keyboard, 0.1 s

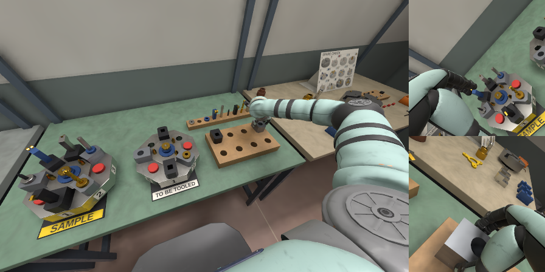R 315 509 556, -6 98 19, 94 0 33, 45, tips 13 10 105, 20 67 106, 5 67 105. L -391 158 42, 0 100 0, 33 0 -95, 81, tips 13 10 103, 18 -89 104, 3 -90 105. Base. Head -19 44. Camera 1433, 2 74 67, 100 -2 0

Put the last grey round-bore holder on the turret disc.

R> r2 x18 thumb 0 1 -1 index 0 -1 -1 middle 0 -1 -1
